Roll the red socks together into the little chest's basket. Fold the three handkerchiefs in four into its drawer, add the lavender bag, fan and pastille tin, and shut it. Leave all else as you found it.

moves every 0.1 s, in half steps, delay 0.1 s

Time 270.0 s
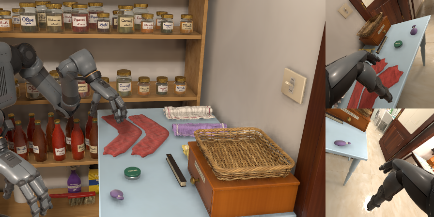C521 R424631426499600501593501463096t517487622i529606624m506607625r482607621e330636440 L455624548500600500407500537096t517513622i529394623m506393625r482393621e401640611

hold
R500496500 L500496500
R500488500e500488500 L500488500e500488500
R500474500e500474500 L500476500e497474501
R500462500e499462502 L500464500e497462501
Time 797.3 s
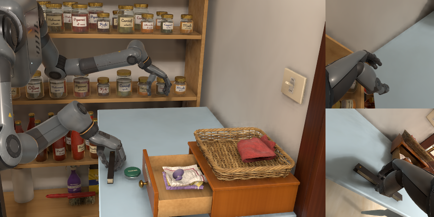C521 R463651510503600500599496510012t517535622i525563624m506563624r486563621e414594420 L502625627500600499404500471062t517493623i527414624m506414625r484414621e391598617

R503452499
R503452499499498502500e516490494
R503456499498498504500
R503468499
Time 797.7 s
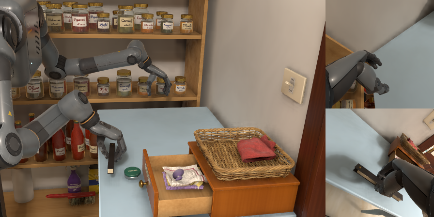C521 R463642509501600500599499512012t517535622i525563624m506563624r486563621e416592418 L502625627500600499404500471062t517493623i527414624m506414625r484414621e391598617

R500480500
R500492500
Rr500499500
hold
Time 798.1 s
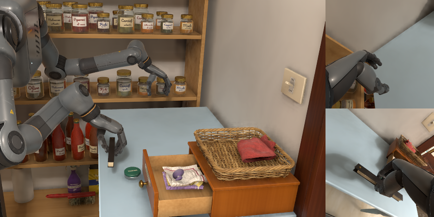C521 R464637509500600500599500512012t517535622i525563624m506563624r486563621e417591418 L502625627500600499404500471062t517493623i527414624m506414625r484414621e391598617

hold
R504484495499498502500
R512466488
R522452481500498504500
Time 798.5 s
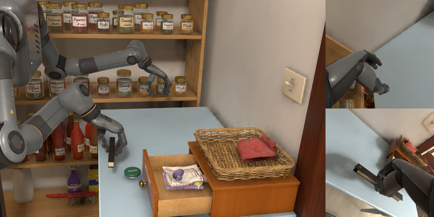C521 R464636509499600500599501513012t517535622i525563624m506563624r486563621e417591418 L502625627500600499404500471062t517493623i527414624m506414625r484414621e391598617

R529450474499498506500
R535456470499496508500
R539466467499496508500e520462474
R543478462499496508500
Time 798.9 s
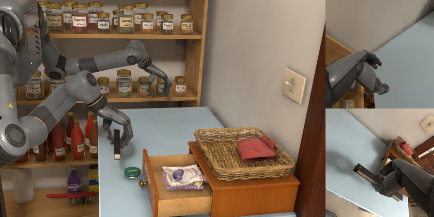C521 R470626504495600499599505515012t517535622i525563624m506563624r486563621e420586414 L502625627500600499404500471062t517493623i527414624m506414625r484414621e391598617

R550490457498496510500t502510497
R560494450497494512500
R568496445497494512500
R572496442497494512500
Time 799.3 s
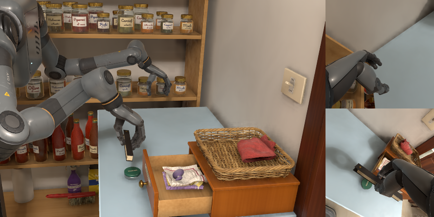C521 R480623494487599497597513519012t518535622i525563624m506563624r486563621e424577408 L502625627500600499404500471062t517493623i527414624m506414625r484414621e391598617

R571496444497496512500
R565496452497496512500
R557498460497494512500
R548506467497496512500
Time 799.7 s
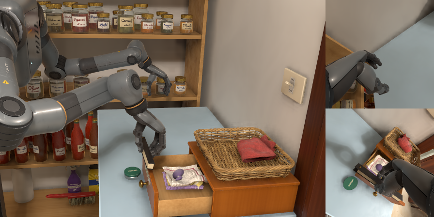C521 R495623483478597494595523522012t518535622i525563624m506563624r486563621e428570406 L502625627500600499404500471062t517493623i527414624m506414625r484414621e391598617

R543514473498498510500
R538526478498496510500
R535534481498496510500
R531536485497498507500
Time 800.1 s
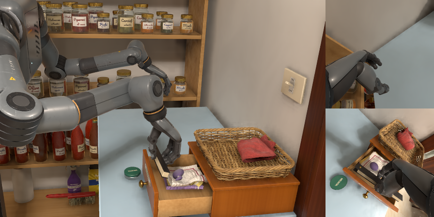C521 R504626476469595492592532525012t518535622i525563624m506563624r486563621e433569408 L502625627500600499404500471062t517493623i527414624m506414625r484414621e391598617

R525534489497498507500
R514524493
R509514495499500502500
hold
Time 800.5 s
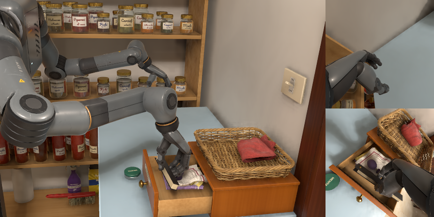C521 R509633474464593490589537526012t518535622i525563624m506563624r486563621e437571412 L502625627500600499404500471062t517493623i527414624m506414625r484414621e391598617

hold
hold
R500510500
R497520501
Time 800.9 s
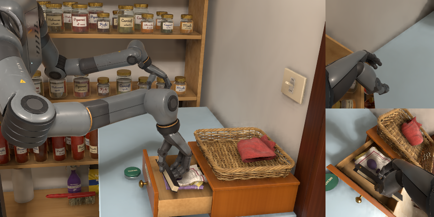C521 R510634474464593490589537526012t518535622i525563624m506563624r486563621e437571412 L502625627500600499404500471062t517493623i527414624m506414625r484414621e391598617

R497528501
R499532502
R499534502
R497534501
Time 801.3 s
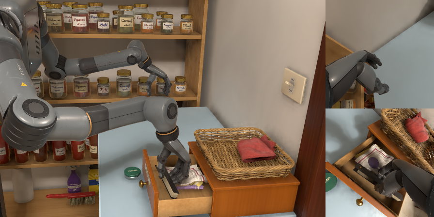C521 R509640474464593490589538526012t518535622i525563624m506563624r486563621e437574414 L502625627500600499404500471062t517493623i527414624m506414625r484414621e391598617

R497532501
R497528501t500509497m500497499r500498499
R499520502
R499514502
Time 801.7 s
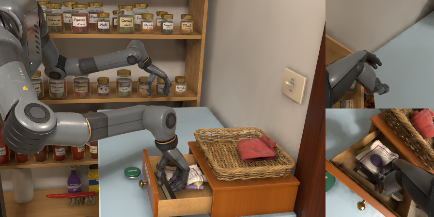C521 R509647474464593490589538526012t518535622i525563624m506563624r486563621e436576415 L502625627500600499404500471062t517493623i527414624m506414625r484414621e391598617

hold
hold
hold
hold
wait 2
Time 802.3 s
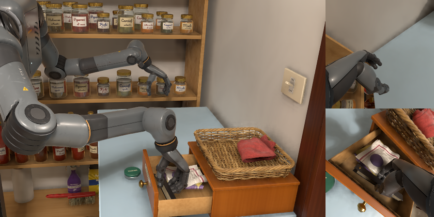C521 R509648474464593490589537526012t517534622i525562624m506563624r486563621e436577416 L502625627500600499404500471062t517493623i527414624m506414625r484414621e391598617

hold
R501502498t501508498i500495499r500499500
Rt500503500i500498500m500499500r500501500
Rt500495501i500504501m500504501r500504500
R500500500t500493501i501506501m500505501r500504500
R502500501t500491500i501508500m500506500r500505500
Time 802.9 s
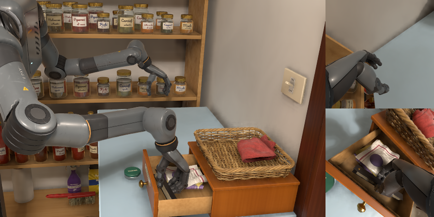C521 R509648474464593490589537526014t517532623i525562624m506563624r486564621e436577416 L502625627500600499404500471062t517493623i527414624m506414625r484414621e391598617

R503500499t500493500i501510500m500507500r500504500
R503496499t500496500i501509500
R502490501500498500500i501509501m500505500r500502500
R502478501501498498500t500499500i501507501m500502500r500502500
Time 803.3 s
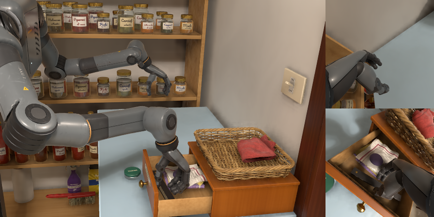C521 R509647474464593490589537526029t517524623i525568624m506571624r485569621e436577416 L502625627500600499404500471062t517493623i527414624m506414625r484414621e391598617

R503464503500498496500m500499500e501480487
R500454504501496494500t500499500i500500501m500499500
R500448504503496493500i500497500
R500448504504494491500t500498500i500497500r500501500
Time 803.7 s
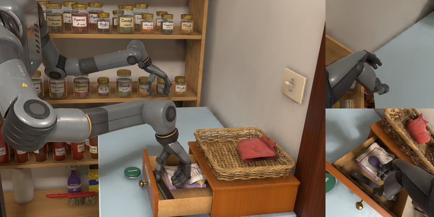C521 R510640475467594489590534528034t517523623i526575625m506572624r485571621e437574413 L502625627500600499404500471062t517493623i527414624m506414625r484414621e391597617

R499448506505492489500
R493452510507488485500t500497500i500502500m500503500r500503500
R486452516509482480500i500502500
R483458519509478480500t500497500i500503500m500504500r500504500
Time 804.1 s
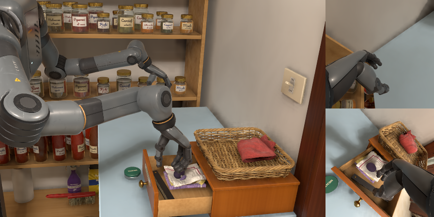C521 R510629476476597491590525535035t517521623i526573625m506572624r485572621e434569409 L502625627500600499404500471062t517493623i527414624m506414625r484414621e391598617

R484468517507480484500
R488480512506486487500
R495492506
hold
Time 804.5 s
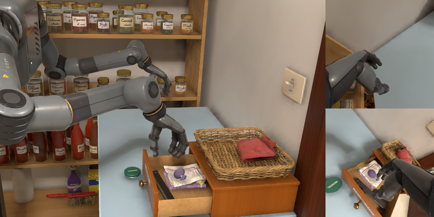C521 R507622480489599494587512547041t516519623i526575625m506576624r485576621e429566405 L502625627500600499404500471062t517493623i527414624m506414625r484414621e391598617

hold
hold
R494498504501494498500t500498500i500502500m500501500r500501500
R485498509500486496500t500497500m500502500r500502500
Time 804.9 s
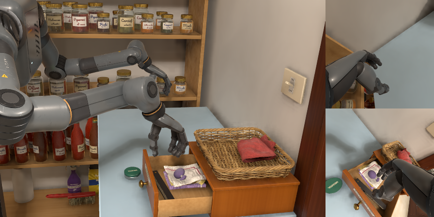C521 R507622480491599495587511549041t516518623i526575625m506576624r485576621e429566405 L502625627500600499404500471062t517493623i527414624m506414625r484414621e391598616

R478498514501478494500t500496500i500503500m500503500r500503500
R474498519501474494500t500498500m500502500r500502500
R471498520501472492500t500497500i500503500m500503500r500503500
R468498523500468489500
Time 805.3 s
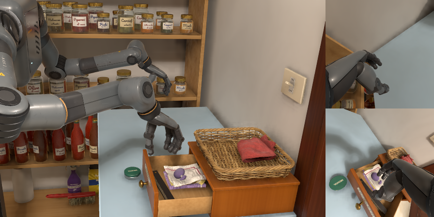C521 R503622483496600494579507561047t516515623i526578625m506579624r485579621e427565403 L502625627500600499404500471062t517493623i527414624m506414625r484414621e391598617

R466498522500464489500t500496500i500503500m500503500r500503500
R466498522502464490500t500498500
R466498522502464490500t500497500i500504500m500503500r500503500
R469498521500466491500i500502500m500502500
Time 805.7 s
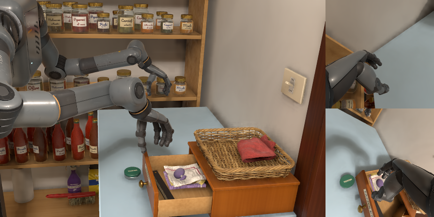C521 R496621488505600495561501579053t516512623i527581625m506582624r484582621e425561401 L502625627500600499404500471062t517493623i527414624m506414625r484414621e391598617

R472498518500468491500t501496500i500503500m500503500r500503500
R474500515500468491500t501498500
R475504513499468493500t500497500i500503500m500503500r500503500
R475506513499466493500t500498500
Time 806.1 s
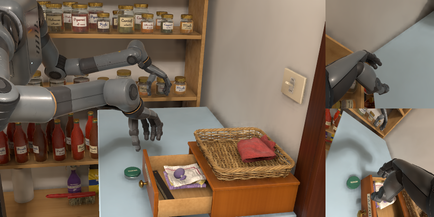C521 R490621492513599498540497592059t517509623i527584625m506584624r484585621e424557400 L502625627500600499404500471062t517493623i527414624m506414625r484414621e391598617

R475512513499464493500t500497500i500503500m500503500r500503500
R473516512497464492500
R475520513497464492500t500497500i500503500m500503500r500503500
R475522511497466492500
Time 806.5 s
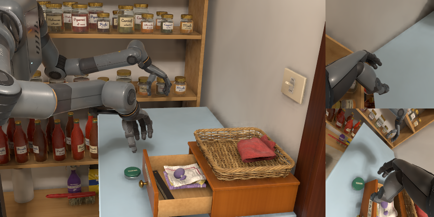C521 R485623495519598501514497599064t517506623i527587625m506587624r484587621e426554400 L502625627500600499404500471062t517493623i527414624m506414625r484414621e391598617

R478524510496468494500t500497500i500503500m500503500r500503500
R481526509496472494500
R484526506498478495500t500497500i500502500m500502500r500502500
R488528503499482497500i500502499m500502500r500502500
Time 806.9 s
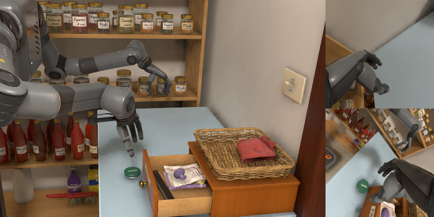C521 R480628498524597503489499599070t517504623i528590625m506590624r484590621e428555401 L502625627500600499404500471062t517493623i527414624m506414625r484414621e391598617

R493530501499490497500t500498500
R499530502498496499500i500501500
R502536501
R506540501
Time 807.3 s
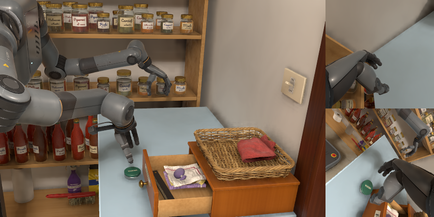C521 R479635498525597505481500598074t517501623i528592624m506592624r483592621e429559402 L502625627500600499404500471062t517493623i527414624m506414625r484414621e391598617

R508546501
R510546502
R510544502
R510540502
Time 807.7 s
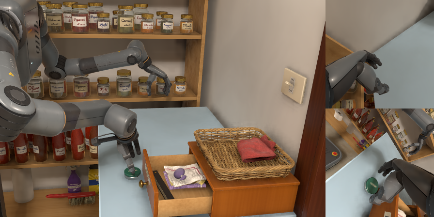C521 R480644499525597505481500598074t517501623i528592625m506592624r483592621e430565405 L502625627500600499404500471062t517493623i527414624m506414625r484414621e391598617

R508530501
R506520501
R503510499
hold
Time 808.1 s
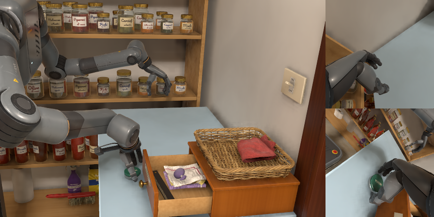C521 R482651499525597505481500598074t517501623i528592625m506592624r483592621e430569407 L502625627500600499404500471062t517493623i527414624m506414625r484414621e391598617

R500500500
hold
hold
R502500501500500504500t500501500i500499500m500499500r500499500
R502502501498500510500t500505500r500497500
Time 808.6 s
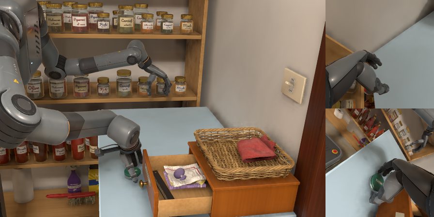C521 R482652499525597505481500598074t517501623i528592625m506592624r483592621e430569407 L502625627500600499404500471062t517493623i527414624m506414625r484414621e391598617

R502502501497500512500t500503500m500498500
R502502501498500510500t500504500i500499500
Rt500509500i500495500m500496500
Rt500501500i500501500m500499500
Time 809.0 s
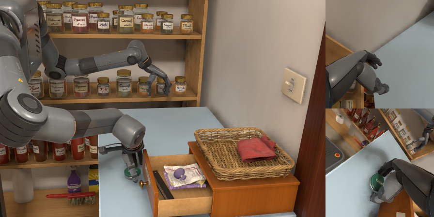C521 R482652499517598503481500598069t517505623i528591625m506590624r484590621e433569409 L502625627500600499404500471062t517493623i527414624m506414625r484414621e391598617

Rt500498500i500499500
Rt500498500m500500501r500497500
Ri500496500m500498500
Rt500504500m500495500r500495500
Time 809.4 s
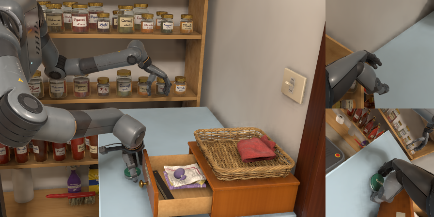C521 R482652499517598503481500598067t517506624i527589625m506589625r484588621e433569409 L502625627500600499404500471062t517493623i527414624m506414625r484414621e391598617

Rt500503500i500496500m500495500
Rt500502500i500500499m500499500
Rt500507500i500497500m500499500
Rt500503500i500496500m500496500r500497500
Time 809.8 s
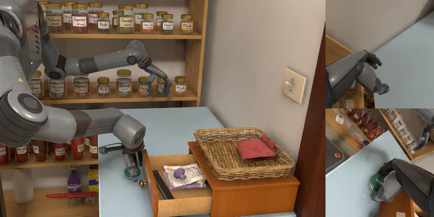C521 R482652499517598503481500598060t517509624i527586624m506585625r484584621e433569409 L502625627500600499404500471062t517493623i527414624m506414625r484414621e391598617

Ri500497500m500498500
Rt500507500i500494500m500496500
Rt501513498i499492499m500495499
Rt501515498i499491499r500495500
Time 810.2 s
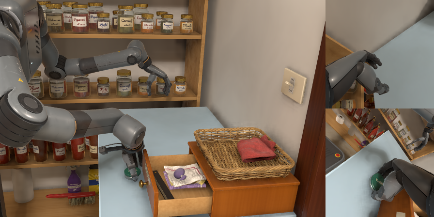C521 R482652499517598503481500598051t517514624i527582625m506582625r484582621e433569409 L502625627500600499404500471062t517493623i527414624m506414625r484414621e391598617

R500500500t501515498i499489499m500495499r501493500
Rm500494499
Ri499489499
Rt502515498
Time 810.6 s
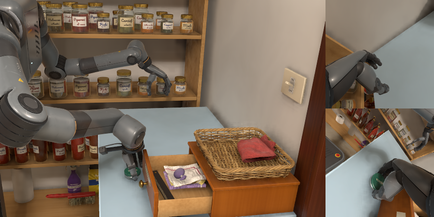C521 R482652499517598503481500598048t516516623i527581624m506580624r485575621e433569409 L502625627500600499404500471062t517493623i527414624m506414625r484414621e391598617

Rr500499500
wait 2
R498488499
R496474498
R495460498
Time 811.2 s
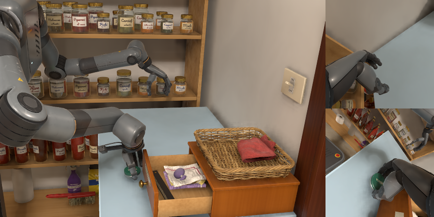C521 R482650499517598503481500598048t516516623i527581624m506579624r485574621e433569408 L502625627500600499404500471062t517493623i527414624m506414625r484414621e391598617

R492452499
R493448497
R495450498
R494456499
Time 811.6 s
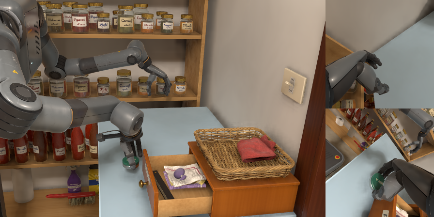C521 R481640498518598503481500598048t516516623i527581624m506579624r485574621e432563405 L502625627500600499404500471062t517493623i527414624m506414625r484414621e391598617

R496466500
R498482499
hold
hold
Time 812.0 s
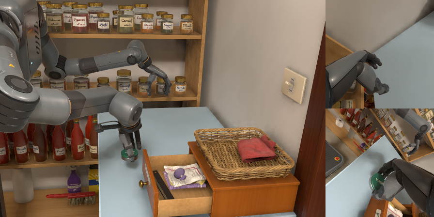C521 R480635498517598503481500598048t516516623i527581624m506579624r485574621e432559404 L502625627500600499404500471062t517493623i527414624m506414625r484414621e391598617

hold
R502484496
R503468493
R508460488
R510458483
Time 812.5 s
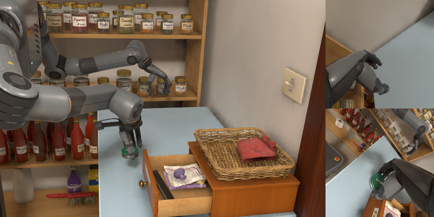C521 R481631497518598503481500598048t516516623i527581624m506579624r485574621e432556403 L502625627500600499404500471062t517493623i527414624m506414625r484414621e391598617

R514466478
R519480473
R533490464
R546492455
